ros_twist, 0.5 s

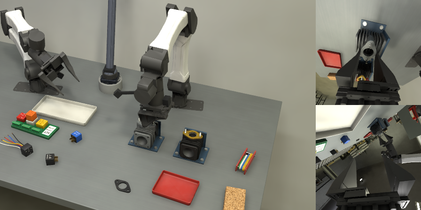R 196 -107 129, 53 80 -29, -69 60 41, 75. L 316 206 101, 3 10 -99, -98 20 -1, 41. Camera 1453 393 1049, -79 -10 -61, -15 99 2

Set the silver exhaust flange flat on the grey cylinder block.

right_twist: {linear: {x: 0.000, y: 0.000, z: 0.000}, angular: {x: 0.00, y: 0.00, z: 0.00}}
right_gripper: {position: 0.075}
left_twist: {linear: {x: -0.001, y: 0.001, z: -0.002}, angular: {x: 0.01, y: 0.00, z: 0.00}}
left_gripper: {position: 0.060}
